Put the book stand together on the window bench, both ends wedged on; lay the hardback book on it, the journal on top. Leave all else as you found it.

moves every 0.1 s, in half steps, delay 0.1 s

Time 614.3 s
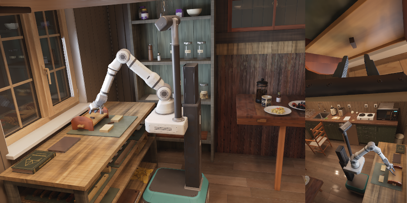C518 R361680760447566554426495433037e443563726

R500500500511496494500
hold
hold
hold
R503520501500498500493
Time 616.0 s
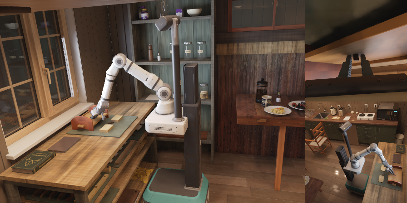C518 R361691761445564554430500429012e436570727

hold
hold
R500496500
R500480500
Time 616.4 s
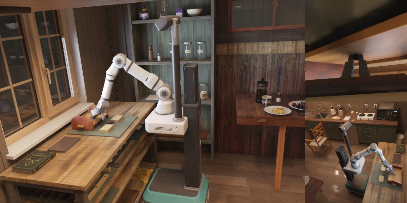C518 R361691761445564554430500429011e436570727

R502466499
R502474499
R500490500
hold
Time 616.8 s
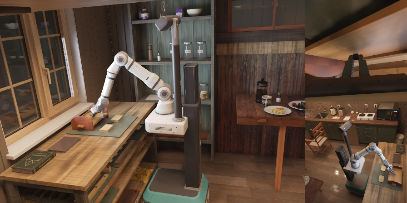C518 R361686761445564554430500429011e439567726

hold
R506478520488506504500
R509458538480510508500
R512442553473514512500
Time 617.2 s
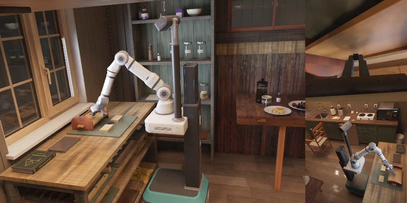C518 R361683763446566552428495431011e440565728

R512438557472516515500
R513436559472516515500
R514440561471516513500
R512446557469514514500
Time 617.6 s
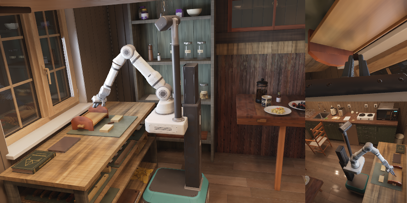C518 R364669776444570544422474443011e452556736

R508456554469514514500
R509468552469514510500
R506478546468512508500
R506488542465510507500
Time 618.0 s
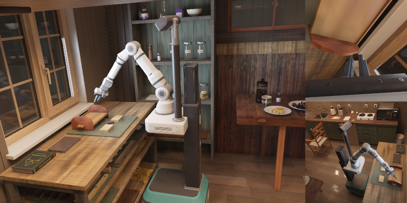C518 R366660789441575531420453462011e462551745

R507496539464510505500
R506500537466510504500
R504500538465510502500
R504500538464510501500
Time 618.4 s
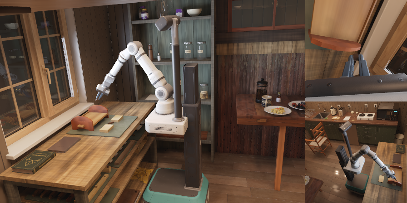C518 R367660796441579517420444479011e463552751

R504502538464508501500
R504506534464506501500
R501510529463506499500
R500514522464504496500
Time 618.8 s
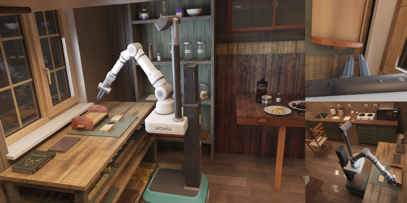C518 R368661805441581496419441502011e462557762

R501522515466502495500
R499530507465502494500
R496534502464500492500
R496538497465498489500
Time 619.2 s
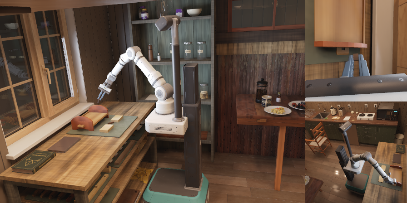C518 R368667807446580475416448517011e457566772

R497540495465496489500
R499538489467496488500
R499536485468494487500
R498530483473494487500
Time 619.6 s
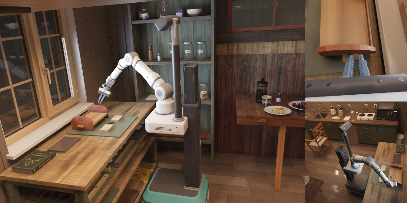C518 R368675805453577456412460525011e453575778

R500522487479496491500
R501512493488498495500
hold
hold
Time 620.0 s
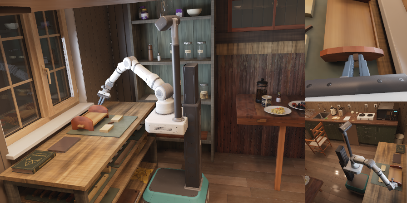C518 R368679803459573445409469527011e449584782

hold
R501508497501498502500
R502518495504498503500
R502518495
R504510498
